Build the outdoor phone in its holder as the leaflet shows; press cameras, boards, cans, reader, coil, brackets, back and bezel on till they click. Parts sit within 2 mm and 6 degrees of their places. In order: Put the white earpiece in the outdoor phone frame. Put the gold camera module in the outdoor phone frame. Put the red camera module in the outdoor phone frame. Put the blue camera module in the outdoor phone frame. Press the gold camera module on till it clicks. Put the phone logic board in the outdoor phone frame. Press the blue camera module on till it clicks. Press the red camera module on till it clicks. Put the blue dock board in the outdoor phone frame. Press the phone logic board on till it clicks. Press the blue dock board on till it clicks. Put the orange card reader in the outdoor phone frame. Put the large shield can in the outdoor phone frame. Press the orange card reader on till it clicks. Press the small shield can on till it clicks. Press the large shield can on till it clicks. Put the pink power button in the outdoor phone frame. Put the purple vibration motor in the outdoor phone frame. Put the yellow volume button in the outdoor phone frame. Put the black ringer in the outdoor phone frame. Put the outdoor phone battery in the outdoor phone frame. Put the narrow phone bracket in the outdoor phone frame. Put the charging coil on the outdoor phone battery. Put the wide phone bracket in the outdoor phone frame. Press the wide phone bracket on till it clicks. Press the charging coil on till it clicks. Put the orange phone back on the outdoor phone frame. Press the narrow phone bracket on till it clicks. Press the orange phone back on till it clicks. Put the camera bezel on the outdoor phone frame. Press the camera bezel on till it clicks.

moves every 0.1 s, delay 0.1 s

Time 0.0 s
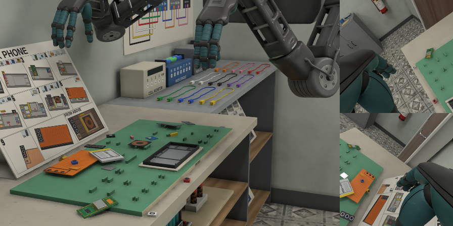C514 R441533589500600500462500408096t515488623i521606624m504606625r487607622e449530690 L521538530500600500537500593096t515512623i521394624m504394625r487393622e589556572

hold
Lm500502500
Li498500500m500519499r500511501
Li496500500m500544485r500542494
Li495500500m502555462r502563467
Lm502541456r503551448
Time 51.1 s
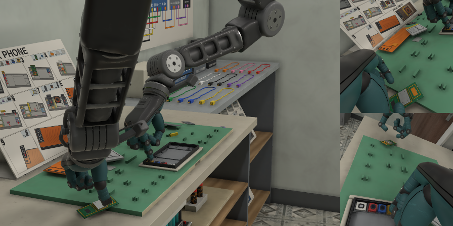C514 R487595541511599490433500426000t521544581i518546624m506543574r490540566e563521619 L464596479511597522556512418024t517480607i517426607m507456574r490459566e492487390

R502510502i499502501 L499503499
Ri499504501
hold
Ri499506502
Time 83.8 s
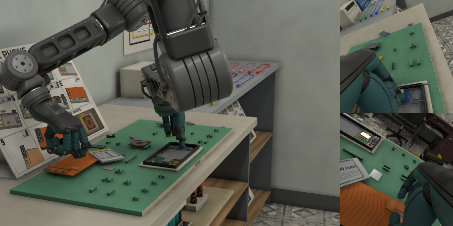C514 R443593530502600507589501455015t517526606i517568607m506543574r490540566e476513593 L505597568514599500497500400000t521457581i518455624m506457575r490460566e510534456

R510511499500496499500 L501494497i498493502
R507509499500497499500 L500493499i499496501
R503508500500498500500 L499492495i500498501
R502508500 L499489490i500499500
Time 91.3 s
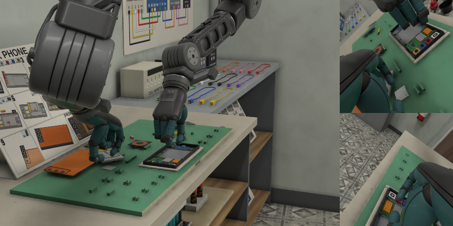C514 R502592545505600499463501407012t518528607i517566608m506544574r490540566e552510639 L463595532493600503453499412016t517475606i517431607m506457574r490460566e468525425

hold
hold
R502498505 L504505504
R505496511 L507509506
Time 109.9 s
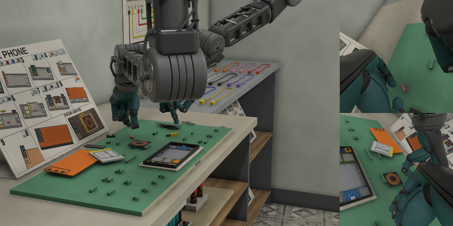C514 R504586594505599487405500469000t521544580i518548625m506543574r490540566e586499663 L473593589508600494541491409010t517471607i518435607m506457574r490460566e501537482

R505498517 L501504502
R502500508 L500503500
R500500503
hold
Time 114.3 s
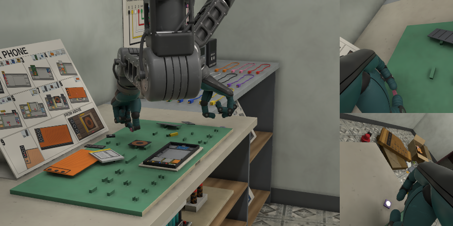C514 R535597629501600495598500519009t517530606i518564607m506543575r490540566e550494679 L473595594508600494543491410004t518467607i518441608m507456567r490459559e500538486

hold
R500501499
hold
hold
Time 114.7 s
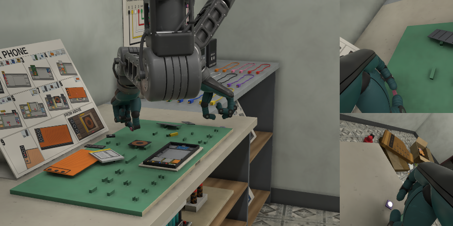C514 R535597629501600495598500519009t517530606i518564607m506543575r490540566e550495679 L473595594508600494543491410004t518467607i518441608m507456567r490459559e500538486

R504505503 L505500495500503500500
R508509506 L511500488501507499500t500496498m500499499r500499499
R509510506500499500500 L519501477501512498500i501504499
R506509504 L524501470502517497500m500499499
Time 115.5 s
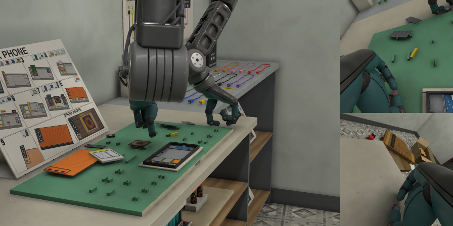C514 R538603631501600495598500520009t517530606i518564607m506543575r490540566e551496678 L490595574511599494504493400004t518467606i518441608m507456565r490458558e493533464

L533500461501523495500
R500502500i500495500 L532501462500522495500
Ri500495500 L529501466500520496500
Rt500501500i500495500 L525501472500517496500
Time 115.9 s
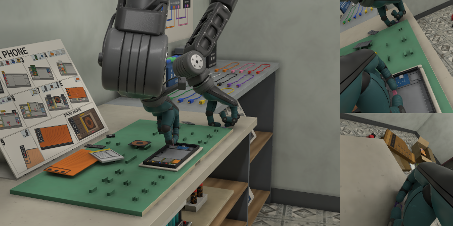C514 R538604631501600495598500520002t517534606i518560608m506543574r490540566e551496678 L504595559514599491472495404004t518467607i518441608m507456565r490458558e485527453

Rt500498500i500499500 L517504481500512497500
Rt501501498i501498498m500500498r500500498 L510506489499507498500
Rt501502498m500500497r500500497 L505505495
Rt501504499i501496499m500500497 L501503498
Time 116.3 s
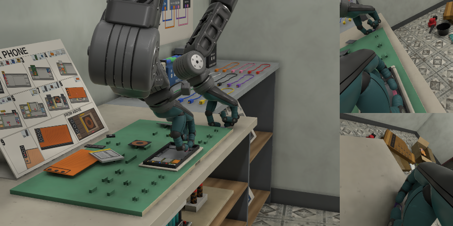C514 R538604631501600495598500520002t518533606i519559607m506543573r490540564e550496678 L509597553515598488461495408004t518467607i518441608m507456565r490458558e483525451

R500498500t500503499i500496499m500500497r500500497 L500502500
R500495500m500500497r500500497
R500490500t500504498m500500497
R500487501m500500497r500501497
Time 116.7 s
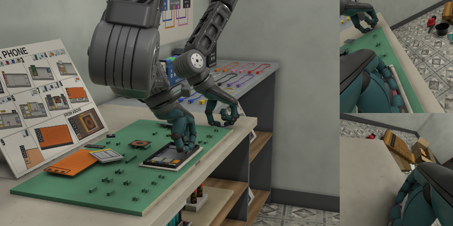C514 R538602631501600495598500520002t518533606i518558608m506543569r490540561e551495678 L509598553516598488461495408004t518467607i518441608m507456565r490458558e483525451

R500488501
R500492500i501496498m500500497r500501498
R500496500
Rm500501498r500501499
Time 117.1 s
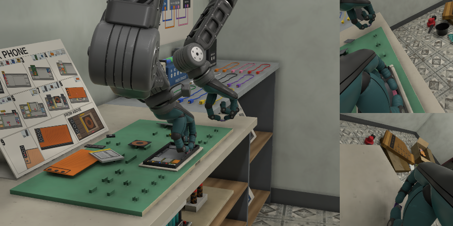C514 R538598631501600495598500520002t518533606i519558608m506543566r490541558e552493679 L509598553516598488461495408004t518467607i518441608m507456565r490458558e483525451

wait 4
R500500499
hold
hold
hold
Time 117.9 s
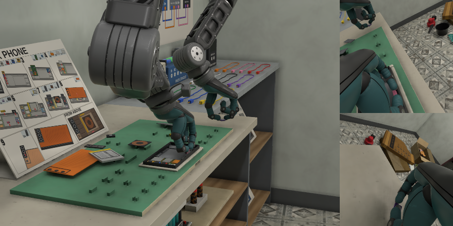C514 R538598631501600495598500520003t518533606i519558608m506544565r490542558e552493679 L509598553516598488461495408004t518467607i518441608m507456565r490458558e483525451

L499501500
L499503500
L500503500
hold
hold
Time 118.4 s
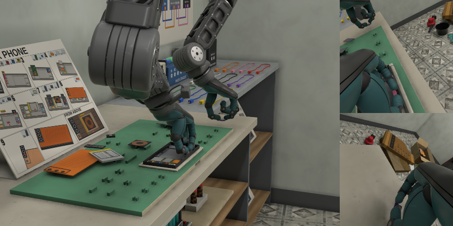C514 R538598631501600495598500520003t518533606i519558608m506544565r490542558e552493679 L509599553516598488461495408004t518467607i518441608m507456565r490458558e483525451

hold
Lt500497499
Lt500499499i500501499
Lt500501500i500499500
Lt500503501i500497500
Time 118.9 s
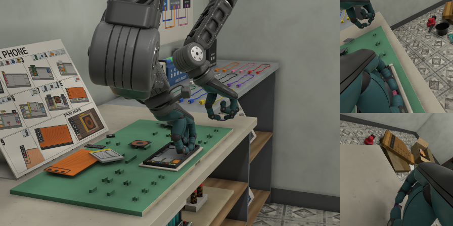C514 R538598631501600495598500520003t518533606i519558608m506544565r490542558e552493679 L509599553516598488461495408004t518467606i518440608m507456565r490458558e483525451

Lt500503501
Lt500501500i500497500m500501503r500501502
Lm500501505r500501505
L500498500t500499499m500500506r500501506
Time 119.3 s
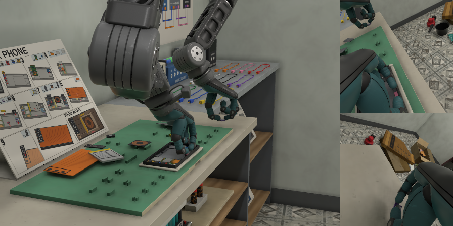C514 R538598631501600495598500520003t518533606i519558608m506544565r490542558e552493679 L509599553516598488461495408008t518470607i518437608m507457568r490459560e483525451

L499493499m500500506r500501505
L495486495r500501503
L492481492r500501502
L493486493m500500501
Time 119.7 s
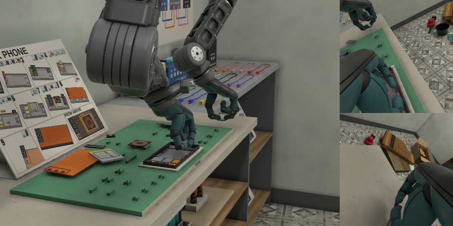C514 R538598631501600495598500520003t518533606i519558608m506544565r490542558e552493679 L507594551515598488461495408008t518469606i518437608m507457573r490460565e482523448

L496494497r500500501
L499499499
hold
hold
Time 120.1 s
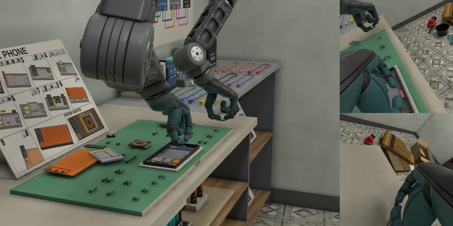C514 R538598631501600495598500520003t518533606i519558608m506544565r490542558e552493679 L506592550515598488461495408008t518469606i518437608m507457574r490460566e481522447

hold
R498495496500504500500 L495500505501498501500t499503500i499497499
R496491490500510500500 L488500511501496502500
R492492479500520500500 L479500520502494503500
R488497469501529500500 L472500526502492504500t500501500
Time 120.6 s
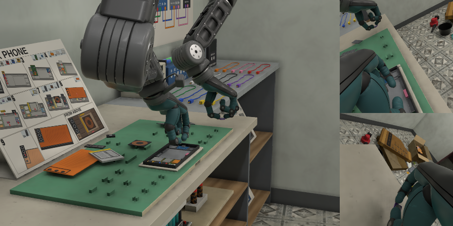C514 R537596628500600495599500510003t518533606i519558608m506544565r490542558e552493679 L503592553514598490464495407011t517472606i517434607m507457574r490460566e481524449

R485499461501537500500 L466500531503490505500
R483500458501541500500 L464499533503488505500
R483500456500542500500 L463500535502488505500
R483500456500542500500e502508495 L463500535502488506500
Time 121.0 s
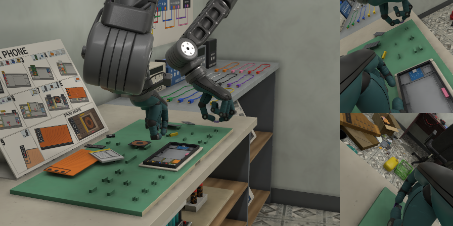C514 R531596612498600497591501458003t518533606i519558608m506544565r490542558e552498677 L489592566509599495479497402012t517472606i517434607m507457574r490460566e480529458

R483500456500543500500 L462500535502488507500
R482500456500543500500 L463499535502488506500
R483500456500543499500 L463500535502488506500
R483500456500543499500 L463500534501488506500
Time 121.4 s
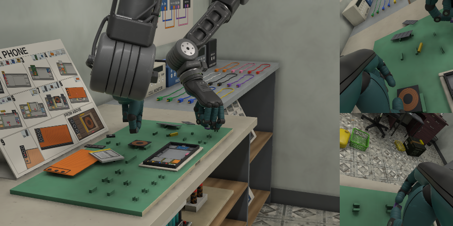C514 R524596593497600500550502414003t518533606i519558608m506544565r490542558e554502674 L473592581502600498496498400012t517472606i517434607m507457574r490460566e481533470

R483499455500543500500 L467500532501489506500
R483499456500542500500 L471500528501491506500
R485499461499537500500 L479504519501493504500
R488500467499531501500 L487507511500496503500
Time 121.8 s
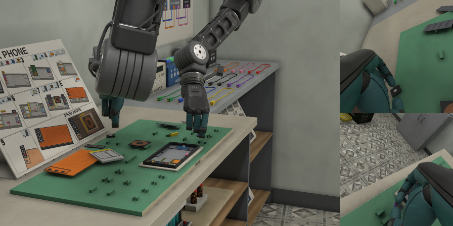C514 R517596576499600502492502400003t518533606i519558608m506544565r490542558e562511665 L459592593494600499511500401012t517472606i517434607m507457574r490460566e481536482

R491502477500523501500 L494507505
R495504486500515501500 L499504503
R496504494 L500502501
R499503499500502501500
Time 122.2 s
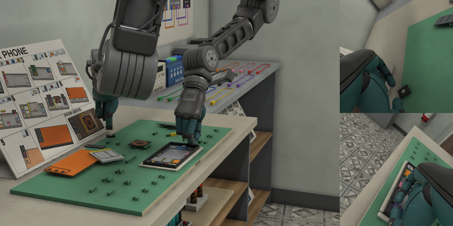C514 R513597567499600501464501407003t518533606i519558608m506544565r490542558e569516657 L457594595492600499513500401012t517472606i517434607m507457574r490460566e481536484

hold
hold
hold
hold
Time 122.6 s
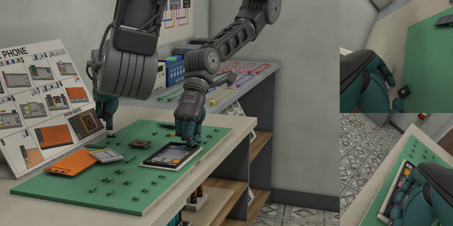C514 R513598567498600501463501407003t518533606i519558608m506544565r490542558e569516657 L457594595492600499513500401012t517472606i517434607m507457574r490460566e481536484

R500502499 L501504505500499500500
R500503500 L502509509
L503510510
R500501501 L502509507
L500508503
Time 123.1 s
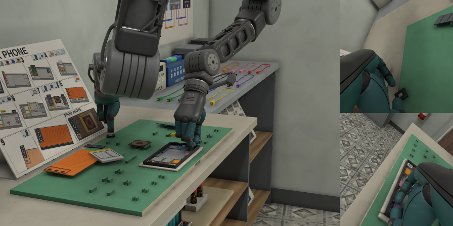C514 R513598567498600501463501407003t518533606i519558608m506544565r490542558e569516657 L458597599493600499514500401012t517472606i517434607m507457574r490460566e482536488

L499508500
L499506500
L500504500t500495500i500505500
L500502500
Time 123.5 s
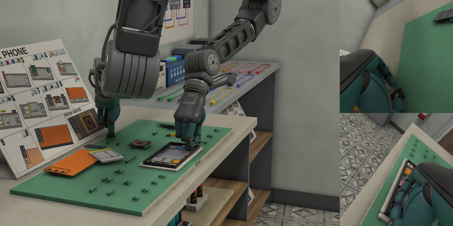C514 R513599567498600501463501407003t518533606i519558608m506544565r490542558e569516657 L458601599492600499514500401012t517472606i517434607m507457574r490460566e482536488

L500502500
Li500505500
L500501500
Lt500499500i500505500
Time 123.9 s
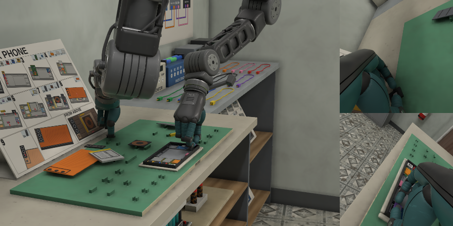C514 R513599567498600501463501407003t518533606i519558608m506544565r490542558e569516657 L458601599492600499514500401004t517467606i518440608m507457574r490460566e482536488

Lt500498501i500499500
Lt500497501
R500500499 Lt500497501
L500499500
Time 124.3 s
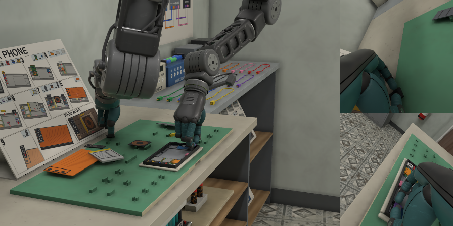C514 R513599567498600501463501407003t518533606i519558608m506544565r490542558e569516657 L458601599492600499514500401002t517465606i518440608m507457574r490460566e482536488

L501496500t500498501
L501491500t500498500
L501487500t500498500
L500488500
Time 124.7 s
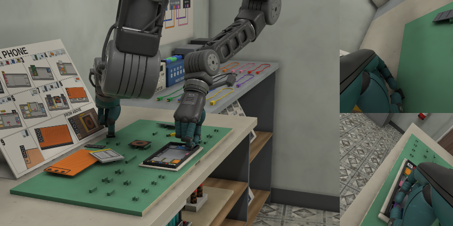C514 R513599567498600501463501407003t518533606i519558608m506544565r490542558e569516657 L458598599492600499514500401000t517462607i518439608m507457574r490460566e482536488

L500492500t500499500
L500496500t500497500
hold
Rt499504499 Lt500497500
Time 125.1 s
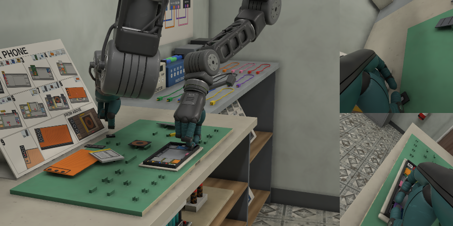C514 R513599567498600501463501407003t518533606i519558608m506544565r490542558e569516657 L458595599492600499514500401000t517460607i518439608m507457574r490460566e482536487

Lt500500499i500502499
L500500500t500498500i500505500
hold
R499500501501501500500 Li500505500
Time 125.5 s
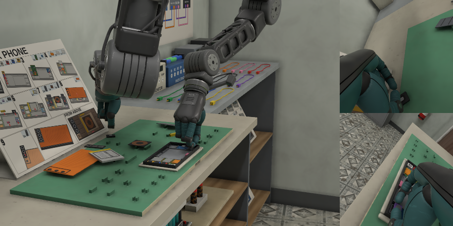C514 R513599567498600501463501407003t517533607i519558608m506544565r490542558e569516657 L458595599492600499514500401000t517458606i518442608m507457574r490460566e482536487

Li501505500
R500500500 Li501505500
Lt501497498i501503498r500500499
Lm500500498r500500497
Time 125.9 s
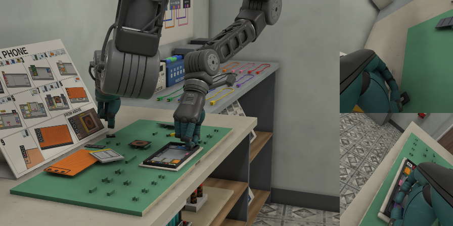C514 R513599567498600502463502407003t517533607i519558608m506544565r490542558e569516657 L458595599492600499514500401000t517458607i519446609m507457574r490460566e482536487

Li500502498m500500497
Lm500500497r500500497
Lm500500497r500499498
R501500500499502500500 Lm500500497r500499498
R501499500499505501500
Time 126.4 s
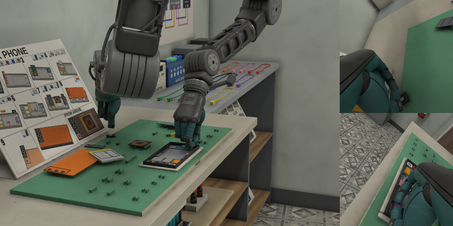C514 R513599567498600502462501407003t517533607i519558608m506544565r490542558e570516656 L458595599492600499514500401000t518457606i519446608m507456570r490459562e482536487

R501500500500504501500
R500500499 Lt500498499
hold
hold
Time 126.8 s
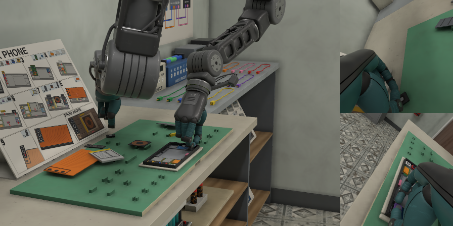C514 R513599567497600502458501409003t517533607i519558608m506544565r490542558e572516656 L458595599492600499514500401000t518457606i519446608m507457568r490459561e482536487

hold
Rt501503498i500497499 Li500502499
Rt500501499i500499499
Rt500499500i500501500
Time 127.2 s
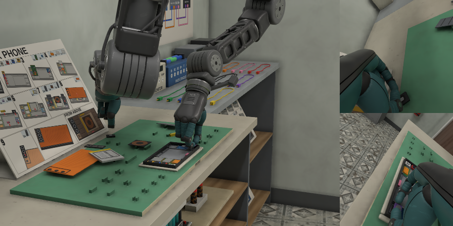C514 R513599567497600502459501409003t517533607i518558608m506544565r490542558e572516656 L458595599492600499514500401000t517457606i519446608m507457568r490459561e482536487

Rt500497501i500503500 Li501502499
Rt500497500
Rt500499500m500499504r500499503 Lt500499499
Ri500501500m500500506r500499505 Li500501499
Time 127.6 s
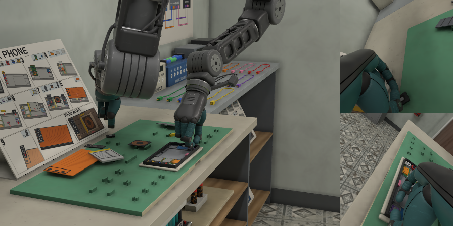C514 R513599567497600502459501409007t517531607i518561608m506544565r490542558e572516656 L458595599492600499514500401000t517457606i519446608m507457568r490459561e482536487

R500497500t501501499m500500506r500499506
R500493501m500500505r500499505
R500486506m500500504
R500481511t500501500m500500502
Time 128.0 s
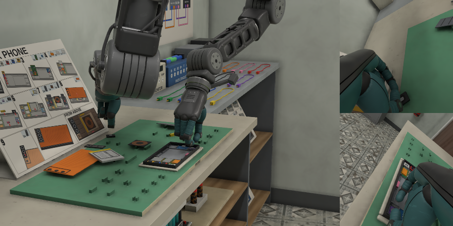C514 R513596568497600502459501409006t518531606i518561608m506544573r490540565e572515657 L458595599492600499514500401000t517457606i519445608m507457568r490459561e482536487

R500485511m500500501r500500501 Li500502499
R500493506m500500501
hold
R500500500
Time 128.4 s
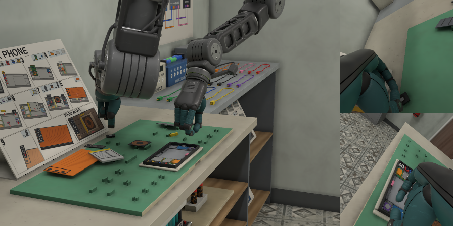C514 R513592570497600502459501409005t518532606i518561608m506544574r490540566e572512660 L458595599492600499514500401000t517457606i519445608m507457568r490459561e482536487

hold
hold
R498500507500503500500t500494500i499506500 L500496494500504499500
R495501516500505501500t499490501i498510500 L500492485500509499500t499506503i499495502m500500501r500500501
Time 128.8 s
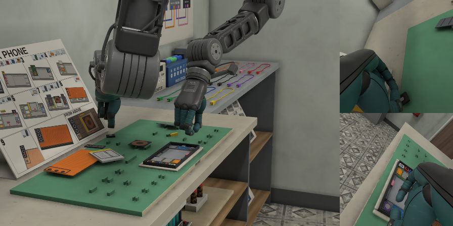C514 R513592572497600502457501410007t518531606i518563608m506544574r490540566e573511661 L458595598493600499512500401000t517457606i519445608m507457568r490459561e481536487

R492502527500508502500 L499493472500518499500t497520507i498481506m500500502r500501503
R489502535499511502500t499496500 L500497460500526498500t498530507i497473506r500501505
R487502542499513502500t500499499 L500499450499532497500t497523504i497477504m500500505
R486503546500514502500 L500499446498535497500t498515501i498488501e461473462
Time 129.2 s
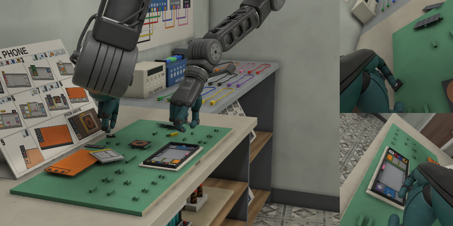C514 R509592585495600501444498417019t517523607i517571608m506544574r490540566e575503666 L458593583494600500479499402030t515484614i516420614m507457571r490460565e467530472

R487503545500514502500 L500498444498537497500t500506500e467473467
R489502539500512502500 L502498445498537497500t500503500
R492503528500509502500 L501499449498534497500t501500500i500501500
R495504519501506501500 L501499455498530497500
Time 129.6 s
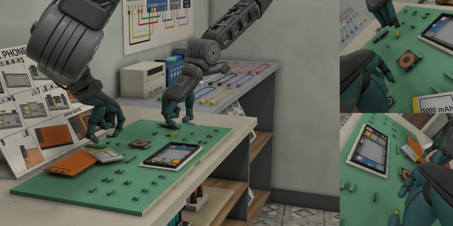C514 R504593601493600502431496428019t517523606i517571608m506544574r490540566e578496670 L459592561497600500434498425038t514490614i515417614m507457574r490460566e456519460

R498504509 L501499466498523498500
R499503504 L501499476498516499500
L500500487499509499500
R500501500 L500500494499504499500
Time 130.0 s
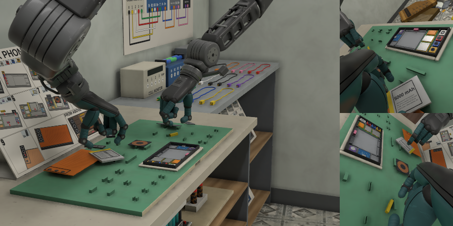C514 R503594604492600503429497429019t517523606i517571608m506544574r490540566e578496670 L459592550499600498417498444037t515489614i515417615m507457574r490460566e453515457

hold
hold
hold
R499501499499507500500
R498502499498515500500
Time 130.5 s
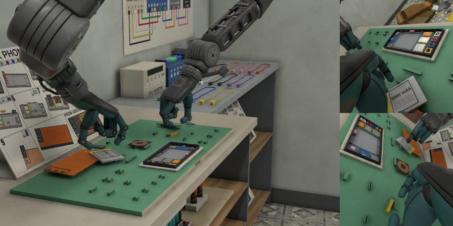C514 R503595604492600503429497430019t517523606i517571608m506544574r490540566e579497669 L459592550499600498417498445037t515489614i515417615m507457574r490460566e453515457

R497503498496525499500
R496504499496533499500
R496505500495540500500
R498506501495542500500e547518414
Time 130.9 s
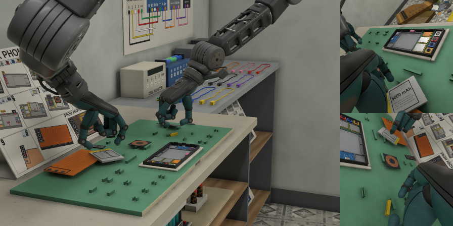C514 R502596603494600500408494462019t517523606i517571608m506544574r490540566e597504648 L459592550499600498417498445037t515489614i515417615m507457574r490460566e453515457

R498506501496539501500e532513421
R496504501498532502500
R497503500498523502500
R499503499499514501500
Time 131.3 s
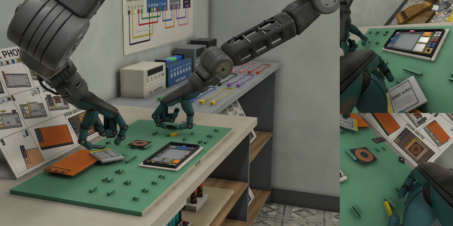C514 R500598603491600497401491513019t517523606i517571608m506544574r490540566e607508619 L459592550499600498417498445037t515489614i515417615m507457574r490460566e453515457

R499504500500507500500
R499506501
R499505500
R499503500
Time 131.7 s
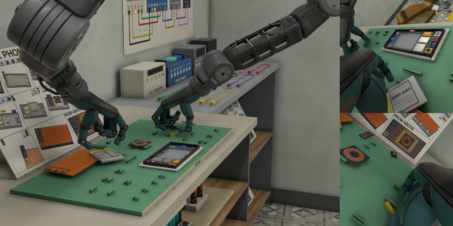C514 R500600603491600497403491522019t517523606i517571608m506544574r490540566e607509612 L459592550499600498417498445037t515489614i515417615m507457574r490460566e453515457

R498501501
R496500503
R495500504
R495500503
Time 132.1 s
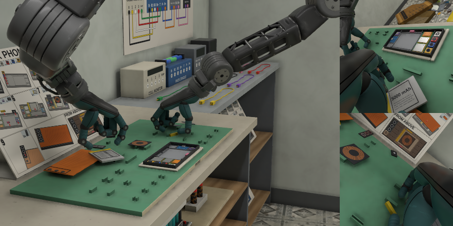C514 R499600603490599497403491522019t517523606i517571608m506544574r490540566e606510613 L459592550499600498417498445037t515489614i515417615m507457574r490460566e453515457

hold
R500499500
R501496499
R501493499500499500500
